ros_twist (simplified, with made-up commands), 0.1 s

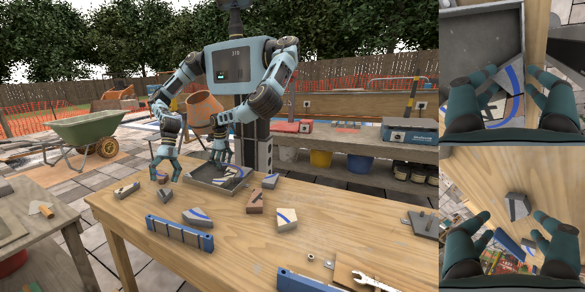R 489 -117 84, 47 13 -87, -81 46 -36, 67, tips 19 -42 131, 19 42 131, -19 42 131, -19 -41 131. L 189 -34 43, 0 0 -100, -99 11 0, 47, tips 19 31 131, 19 -31 131, -19 -31 130, -19 32 131. Base. Camera 943 489 458, -77 -54 -33, -55 83 -7

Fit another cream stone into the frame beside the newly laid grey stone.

right_twist: {linear: {x: 0.000, y: 0.000, z: 0.000}, angular: {x: 0.00, y: 0.00, z: 0.00}}
right_gripper: {position: 0.068}
right_thumb: {thumb_x: 0.000, thumb_y: 0.000, thumb_z: 0.000}
right_index: {index_x: 0.000, index_y: 0.000, index_z: 0.000}
right_middle: {middle_x: 0.000, middle_y: 0.000, middle_z: 0.000}
right_ring: {ring_x: 0.000, ring_y: 0.000, ring_z: 0.000}
left_twist: {linear: {x: 0.000, y: -0.001, z: 0.063}, angular: {x: 0.00, y: 0.00, z: 0.00}}
left_gripper: {position: 0.048}
left_thumb: {thumb_x: 0.000, thumb_y: 0.000, thumb_z: 0.000}
left_index: {index_x: 0.000, index_y: 0.000, index_z: 0.000}
left_middle: {middle_x: 0.000, middle_y: 0.000, middle_z: 0.000}
left_ring: {ring_x: 0.000, ring_y: 0.000, ring_z: 0.000}
cmd_vel: {linear: {x: 0.000, y: 0.000}, angular: {z: 0.00}}
